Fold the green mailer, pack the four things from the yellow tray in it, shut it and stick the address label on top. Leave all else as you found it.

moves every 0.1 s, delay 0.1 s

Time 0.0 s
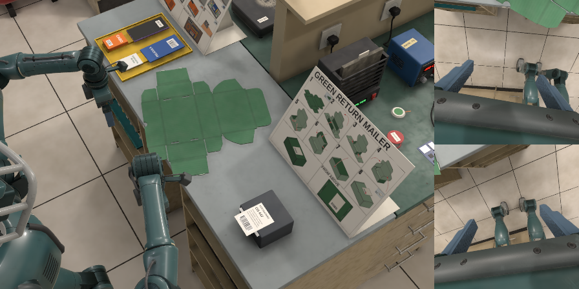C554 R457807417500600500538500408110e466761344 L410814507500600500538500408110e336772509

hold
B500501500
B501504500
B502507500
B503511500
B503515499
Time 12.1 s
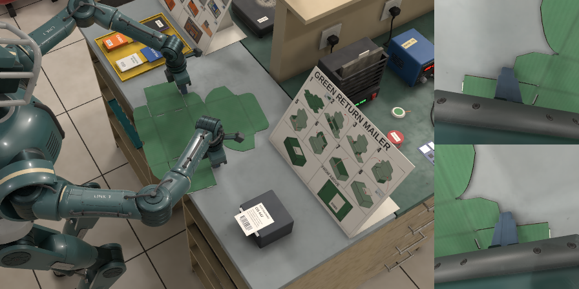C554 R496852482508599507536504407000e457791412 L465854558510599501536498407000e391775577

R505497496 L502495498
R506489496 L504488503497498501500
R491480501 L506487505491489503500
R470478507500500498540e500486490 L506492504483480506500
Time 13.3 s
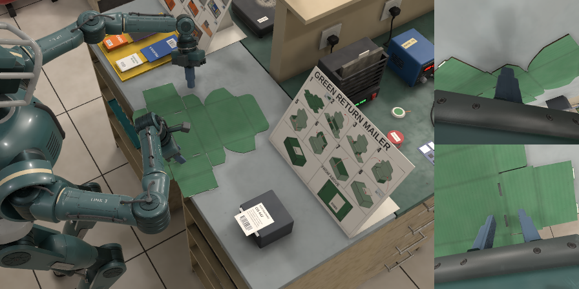C554 R462844488541589517537501407040e456785408 L474847560509583445591471470000e396791573

R455501509507501482500 L512495504479474508500
R458500509506500484500e502507544 L512494504479475508500
R474499506504500490500 L512494505478475508500
L513494506478474508500e491519507
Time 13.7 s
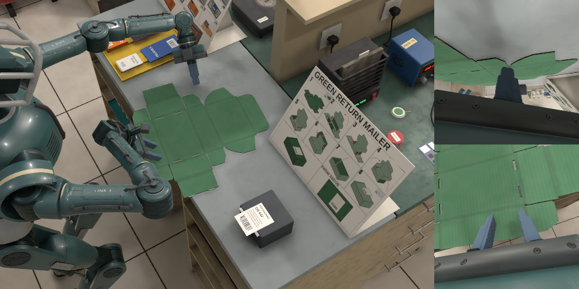C554 R445845492561575524537500407040e457788422 L479844562524565428597479514000e397798571

L514495506479474508500e483518514
R500501500500500500500 L513494507481476507500e480518517
L508496505487484504500
hold
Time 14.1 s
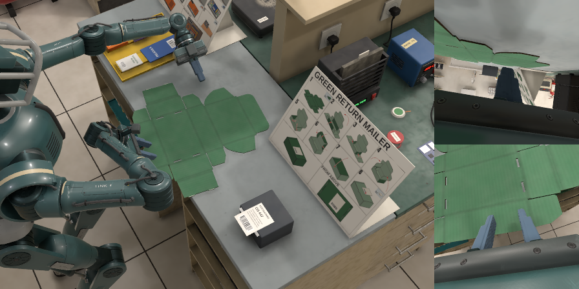C554 R444845492563574524536500407040e457788423 L484842564545547424587499550000e391805576

L501499500499499500500
hold
hold
R499510501500501500500 L500502499
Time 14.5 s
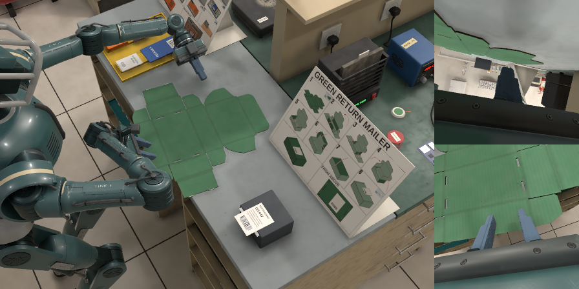C554 R444845492563574524536500407040e457788423 L484841564547545424585500552000e390805577

R497519502 L501504498
R497520502500501500500 L501505498500501500500
R498514501500501500500 L501504498499501500500
R499510500 L501504498
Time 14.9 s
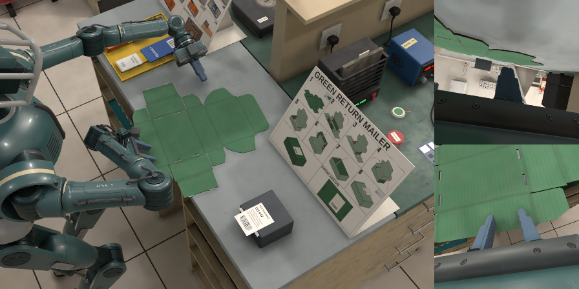C554 R443851492563574523535500406040e456793425 L484843564546545423586500551000e392805575

R500509500 L501505498
R500509500 L501505498500501499500
R500507500 L503504496
R500505500 L509504481
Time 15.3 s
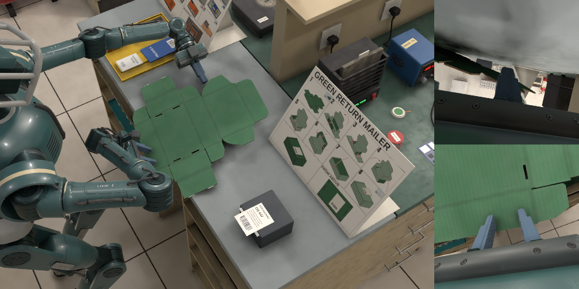C554 R443854492563574523534500406040e456795425 L485845563546544423586500551000e394806572

L516504466
L520505458
R500499500500500500520 L520503460
R500489501 L513496473
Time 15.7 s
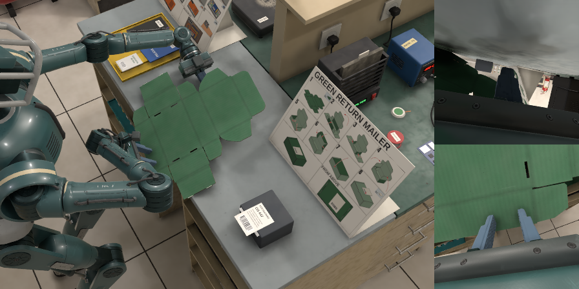C554 R443855492563574523535500406040e456795425 L491846549545544423586500550000e397808568

R503478504e501483501 L505489488
R509473508500500498500e501479502 L501490498
R517475512501500495500
R530482517503500491500
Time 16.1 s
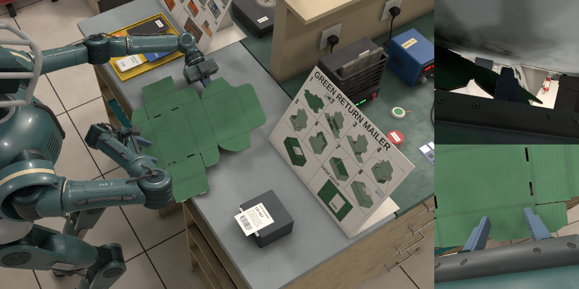C554 R445847494564573523535500406060e456789426 L494843544546544423586499551000e397807568

R539489521505500488500
R536500518504500489500
R526509513503500493500e500503503
R518516509
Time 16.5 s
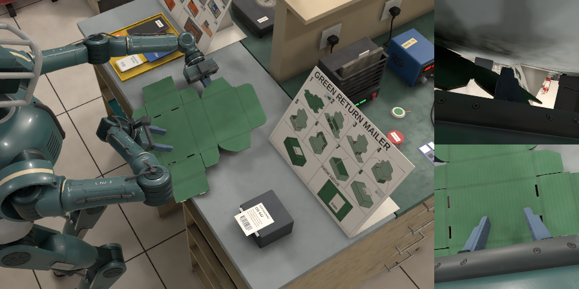C554 R459844502574562527534500406060e456789427 L494843544546544423586500551000e397807568

R512519506
R506519503
R502519501
R500517500 L501500500499500500500
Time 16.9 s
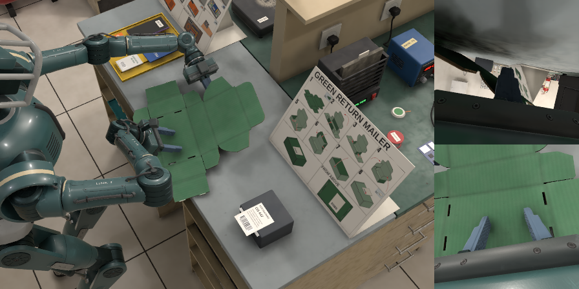C554 R464849504576559528534501406060e456792427 L493843544546544423586499551000e397808568

hold
hold
hold
R499510498 L502497494500503501500
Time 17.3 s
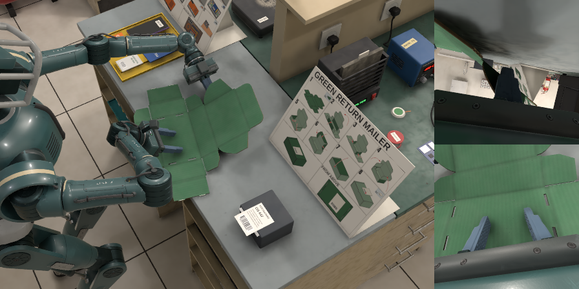C554 R464850505576558528534500406060e456793428 L494843544546544422586500551000e397808568

L503494487501506501500
L504493483501507500500e519487475
L503494481500508500500e524483461
L501493482500507501500e522485463
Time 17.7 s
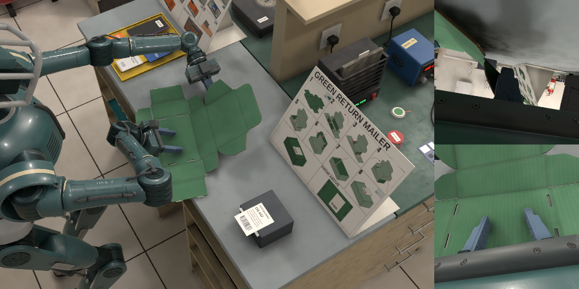C554 R464850505576558528534500406060e456792428 L494841540540544420590500545000e404803558

L499491488e502497500
L495491493500503500500
L492490498501502500500
L492490497
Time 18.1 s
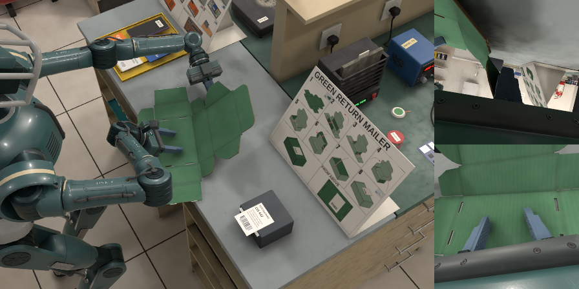C554 R464850505576558528534500406060e456792428 L493838537535545418592500539000e401803563

L493489497
L488486496500501500500
L480482494501502500500
L471481492501503501500
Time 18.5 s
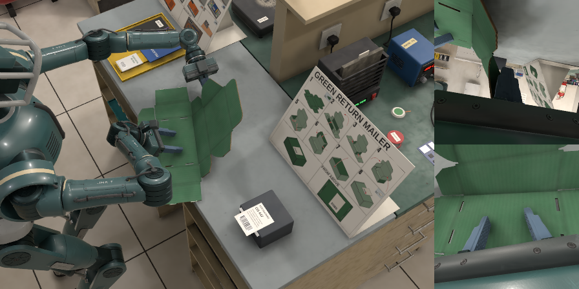C554 R464850505576558528534500406060e456792428 L489833535534546418592500538000e394802574

L468484491501503501500
L467489490501502501500
L467494490501501501500
L468499490502500501500
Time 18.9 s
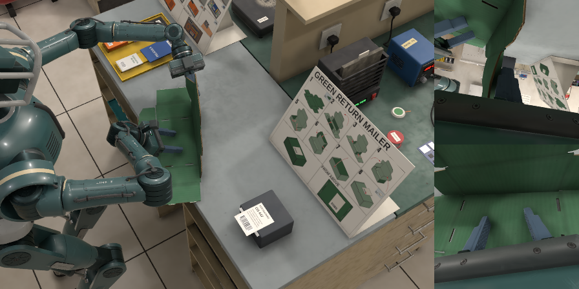C554 R464850505576558528534500406060e456792428 L475827532532549419593500536000e382802585

L470503490502499501500
L471507490502499501500
L471511491502499501500
L473514492502499501500
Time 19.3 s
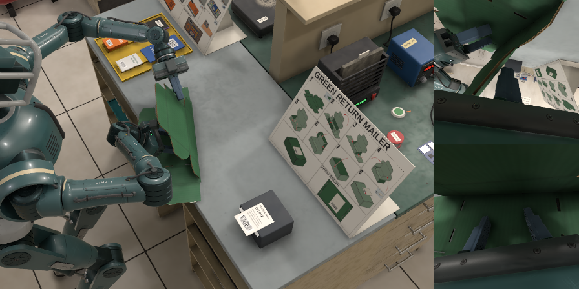C554 R464850505576558528534500406060e456792428 L463828529533551421592499538000e371802592

L475517493501499502500
L482514494
hold
R501510499498500503500 L508501501500502501500
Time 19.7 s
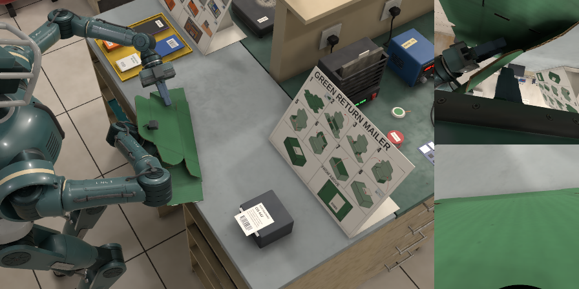C554 R463850504577557529534501406060e456793428 L455832527535552422591499541000e365803594

L528490506499503501500
L544486510497503500500e538496482
L548488512497503499500
L549498513497502499500
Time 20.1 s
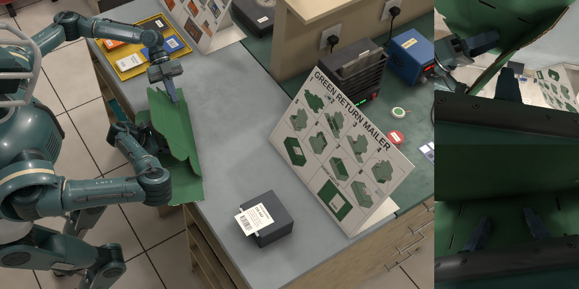C554 R464850504577558528534500406060e456793428 L466828529532550420593500537000e377802588

R499510498 L551506513497500499500
L546515512497499499500
L539520510498498499500
L529526511499497499500
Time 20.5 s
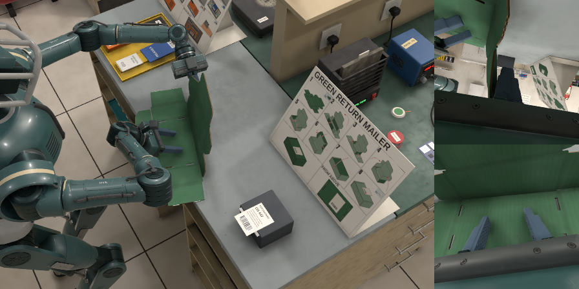C554 R464850504577558528534500406060e456793428 L485831534532546417593500536000e395803572

L513534517
L498540525
L486537529502501501500
L482528524503502501500
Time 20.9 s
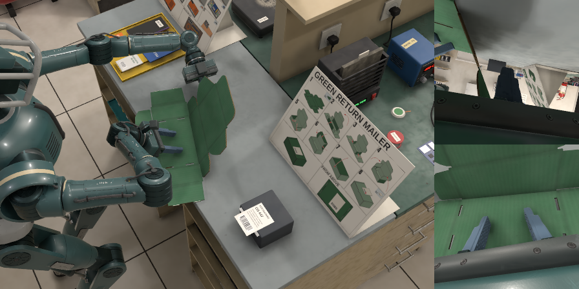C554 R464850504577558528534500406060e456793428 L489842541534546418592500538000e400806565

L488515515
hold
hold
hold
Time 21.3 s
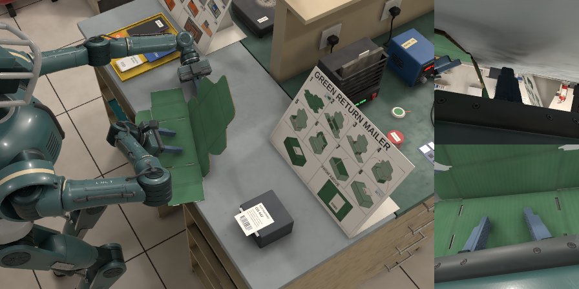C554 R464850504577558528534500406060e456793428 L484849547532548418593500537000e398808567

hold
hold
L502502500
hold
hold
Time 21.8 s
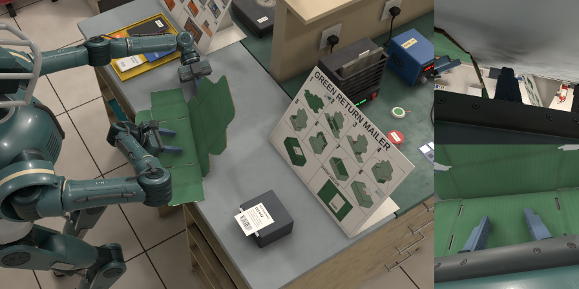C554 R464850504577558528534500406060e456793428 L485850547532548418593500537000e398808566

hold
L489500495500506497500
L479499490502511493500e477506528
L475496493507512487500
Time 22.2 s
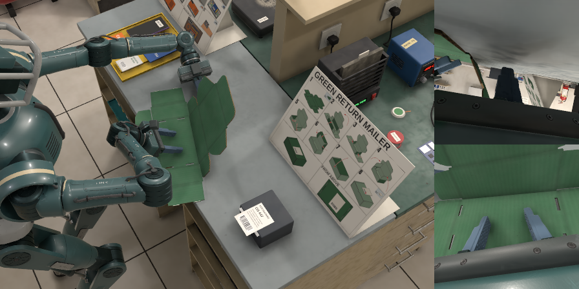C554 R464850504577558528534500406060e456793428 L482849546529547417595497532000e394810571

L477492496512511482500
L478490495518512476500
L478489488523516471500
L480489481527520468500
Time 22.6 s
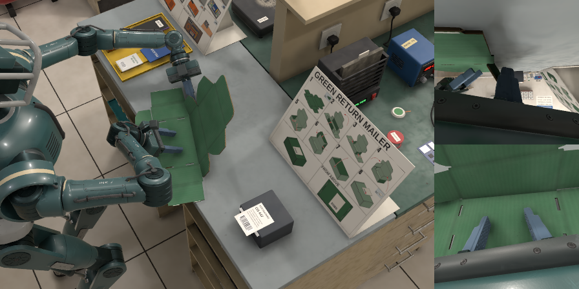C554 R464850504577558528534500406060e456793428 L472846543530556423593465511000e379808585

L485491475529523467500
L493494470530525468500e495486507
L504498468530526471500
L512501471529525474500
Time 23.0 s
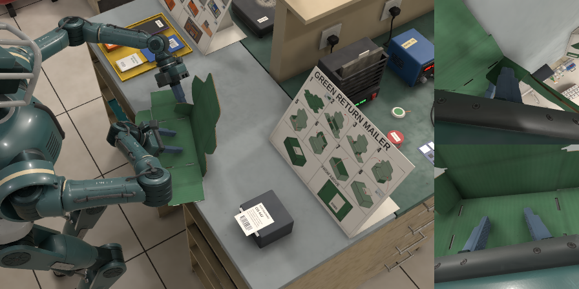C554 R464850504577558528534500406060e456792428 L467843533537570439563433462000e376803589

L516506477527525477500
L517509483524522481500
L517512488518517487500
L514510492512510493500
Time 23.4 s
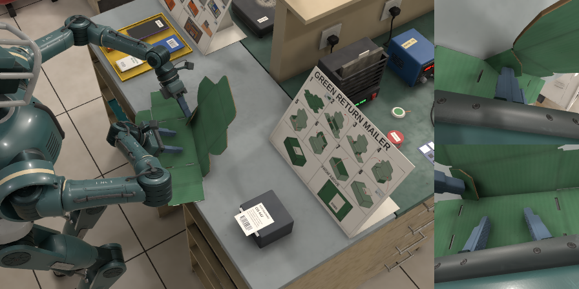C554 R464850504577558528534500406060e456792428 L473845524542577453523441423000e384802584

L508506497506505497500
L499498502501501499500
L489486510
L483472517
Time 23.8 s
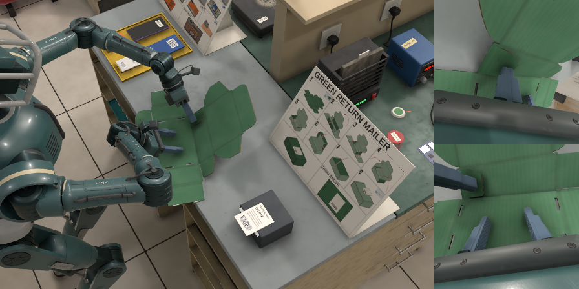C554 R464850504577558528534500406060e456792428 L475846523543579456515446417000e385802582

L483457521e482479517
L486460518504501504534e493473509
L491480510513503512500
L494500503520504519500
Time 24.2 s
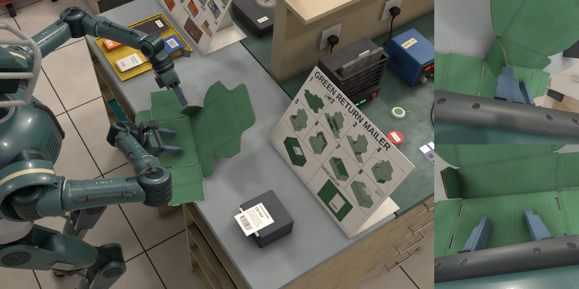C554 R464850504577558528534500406060e456793428 L467831531540582459516449415004e381791587

L495507501523505521500
L494506503523505521500
L493505504523504521500
L495503503519503518500
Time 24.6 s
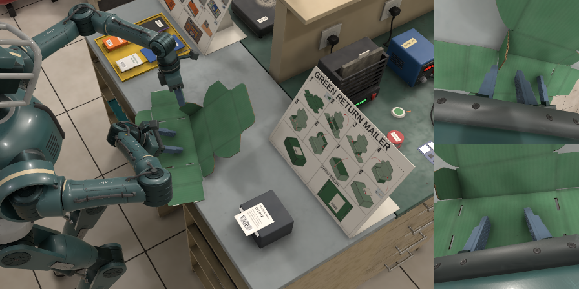C554 R464850504577558528534500406060e456793428 L465833532512598486520484403034e395783574

L498501501511502510500
hold
hold
hold
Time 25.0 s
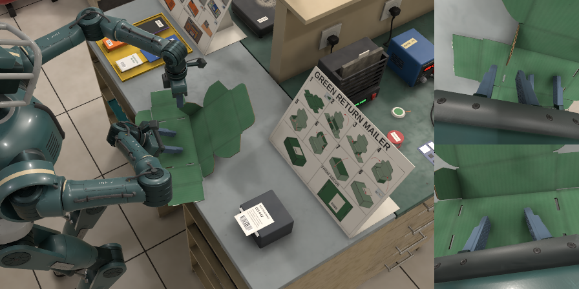C554 R464850504577558528534500406060e456793428 L464833532499600500518500402034e399781569

L508507501498500507494
L513513501497500513482
L511519500498500511500
L505520500e506506489
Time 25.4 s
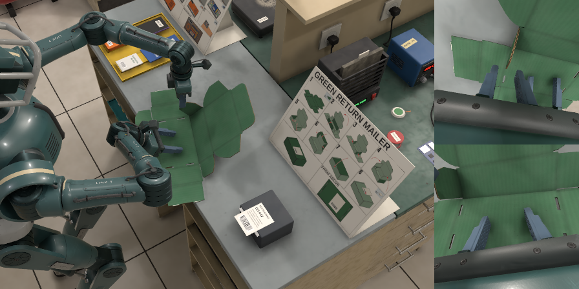C554 R464850504577558528534500406060e456792428 L467836533488599498518500402021e404784561

L501521501
L501520500500500499484
L501514500
L501506501
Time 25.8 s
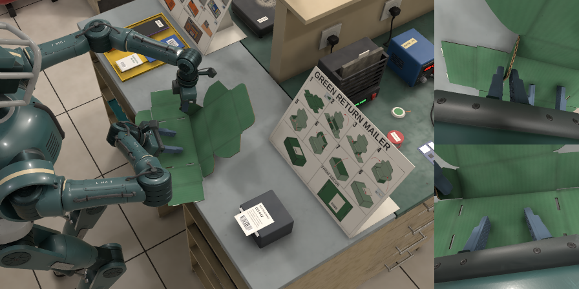C554 R464850504577558528534500406060e456792428 L467843532487599498518500402007e405786561

hold
L500504502501499499500
L496508501502499492500
L490513499504499483500
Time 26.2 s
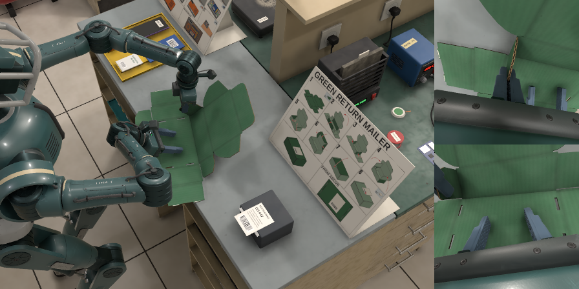C554 R464850504577558528534500406060e456792428 L467844532489599498518500402002e403786564

L487519499505499478500
L487524499505499477500
L490526499503500483500
R500510499499500503460 L495524501501500493500
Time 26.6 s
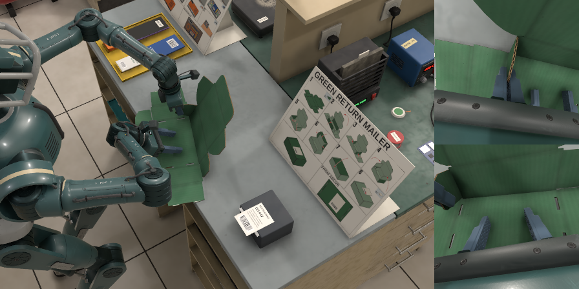C554 R464850504577558528534500406060e456793428 L462848531524597505519500402003e392787578

R497502499499500503460 L499519501
R491489498499500503460 L501514502
R478485498e500491506 L500511504500498502500
R462491498e497498519 L496508507500495502500
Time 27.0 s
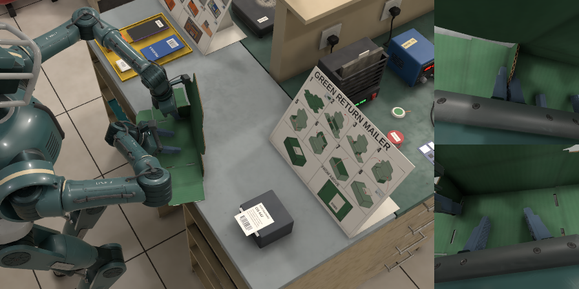C554 R461848504575560528534500406060e456791428 L462851530527596505519500402003e392788578

R450503498e494511529 L494507510500491502500
R447508499499500500460e491519534 L493507512499490502500
R449509499501500500460e488521535 L493506511500490502500
R452510499503501501460e486519534 L492506511500491503500e498498504
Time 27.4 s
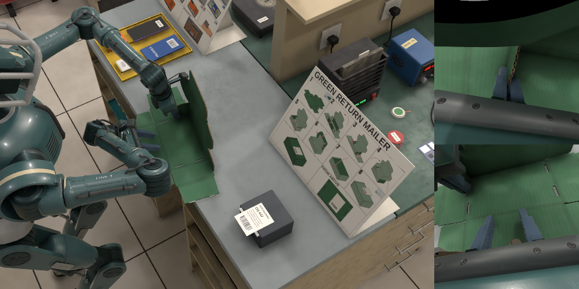C554 R441848503575560528535500406035e453797441 L460852534527596507529499404002e390789580

R465513500508502505500e490516520 L495508509500493503500
R483516502516502509500e498514497 L499513507
R496520503521503512500 L501514504500498502500
R500521504523504513500
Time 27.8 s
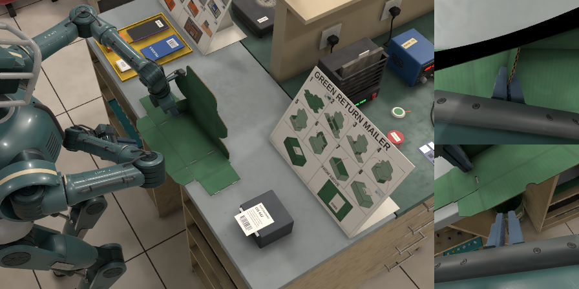C554 R428854503571561536532518407000e451803443 L459852536526596509535500406002e389788580

R501520505524504513500 L500513504
R501519505524503513500
R503518504522503512500e498526463
R507516506519502510500e495527462
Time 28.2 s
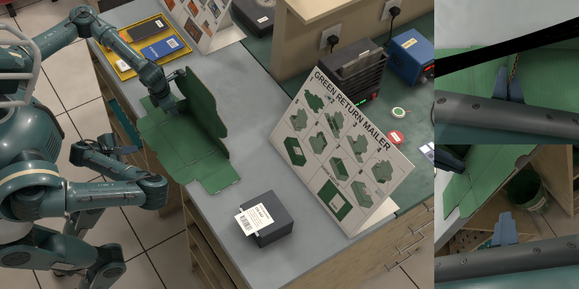C554 R428862505562558553520553418000e451814429 L459852536526596509535499406002e389788581

R515511508513502507500e494523466
R524507510e496514474
R521503509501500501500
R512501505
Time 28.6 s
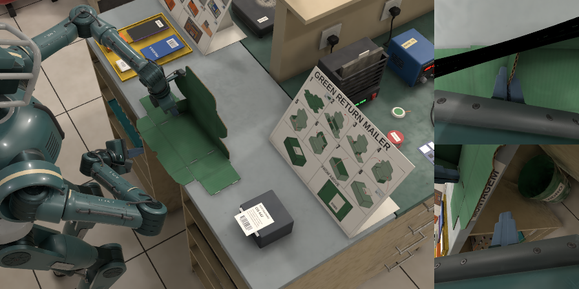C554 R434865507559554560514566426000e449820420 L459852536526596509535499406002e389788581

hold
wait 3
R501502501
hold
R501503501
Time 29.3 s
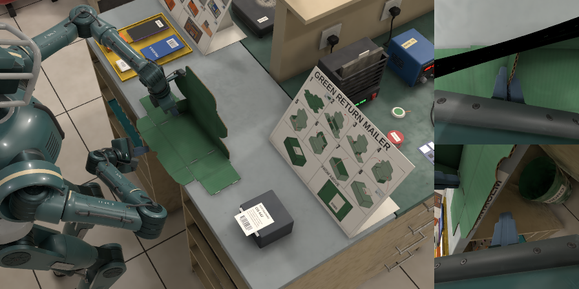C554 R436866508559554560514566426000e449820418 L459852536526596509535499406002e389788581

R501502501
hold
hold
R518497488500488500500
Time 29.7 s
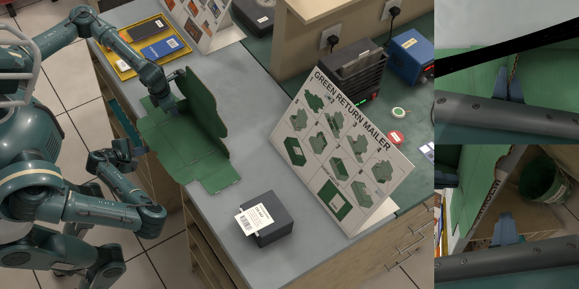C554 R436866508559554560514566426000e449820418 L459852536526596509535499406002e389788581

R531492477500479500500e510457436
R527478479500483500500e508453448
R511467494e506465478
R504465503e505475496
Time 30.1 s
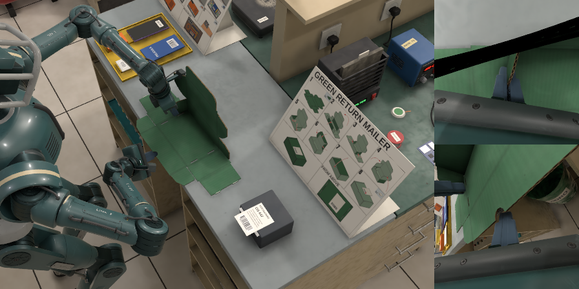C554 R445858502545554571529566431000e453804400 L459852536526596509535499406002e389788581

R506468505500500500500e505476500
R510473506500499501500
R512476508499498502500
R517480510497497504500
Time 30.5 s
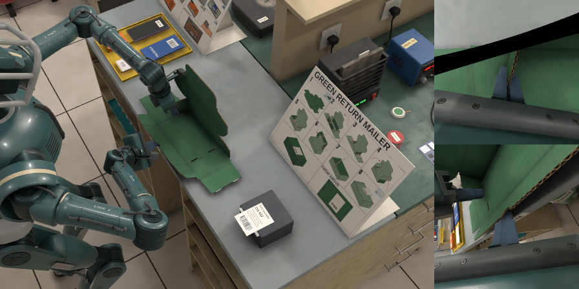C554 R447848503544555571528566431000e454797400 L459852536526596507536498407002e389788581

R520483513496495506500
R521489514496494506500
R520496513496495506500
R519502512496496506500e501478511
